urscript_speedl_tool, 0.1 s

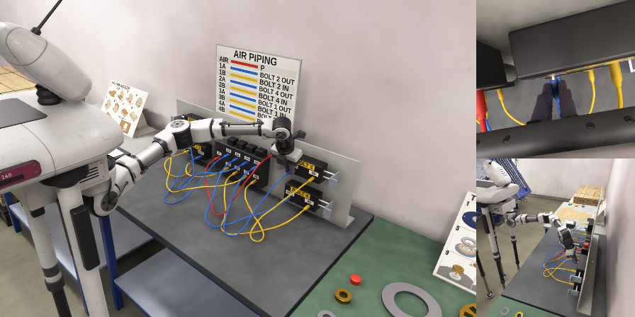R 228 652 1183, 27 91 31, 76 0 -65, 12. Base. Camera 1705, 2 46 89, 100 -4 0

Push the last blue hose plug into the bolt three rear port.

speedl(in_tool([0.024, -0.002, 0.011, 0.00, 0.00, 0.00]), a=5)
rq_move(254)
set_base([0.000, 0.000, 0.00])
